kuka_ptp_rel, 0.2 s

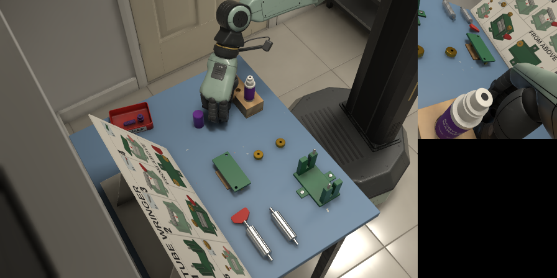R joints -6 13 79 25 -64 -45, 616 150 21, 0 0 -100, 70 71 0, 20, tips 20 34 148, 31 73 149, 8 74 149, -13 49 74. Torso joints 832. Base. Camera 900 868 1036, -17 -53 -83, -93 37 -4

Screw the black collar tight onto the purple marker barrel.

PTP_REL {A1 0.00, A2 -0.03, A3 0.36, A4 -0.07, A5 -0.30, A6 0.16}
GRIP(5.1)
SET_ring({ring_x 0.0, ring_y 1.0, ring_z -1.8})
